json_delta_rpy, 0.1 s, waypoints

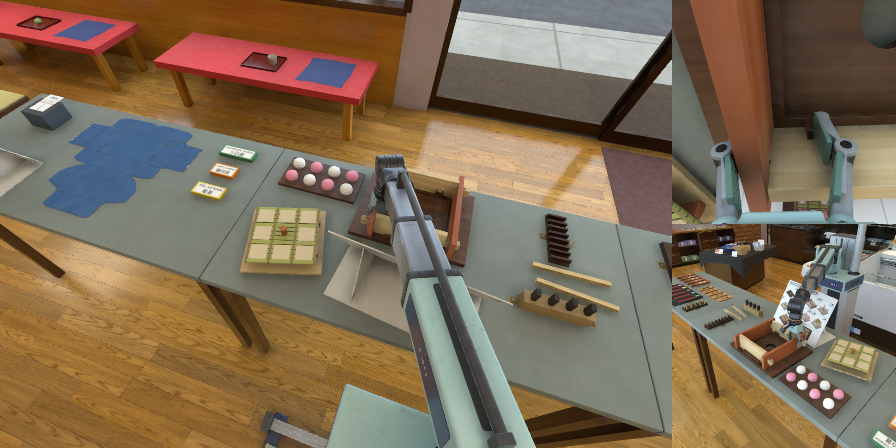R 695 276 51, 0 0 -100, -1 -100 0, 59. Base. Camera 25 195 886, 57 20 -79, 33 -94 0

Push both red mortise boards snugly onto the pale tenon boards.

{"arm": {"position": {"x": 0.1, "y": -0.1, "z": -0.2}, "rotation": {"roll": 0.4, "pitch": -0.1, "yaw": 0.1}, "grip": 0.64}, "base": {"forward": 0.1, "left": -0.1, "turn_left": 0.0}}
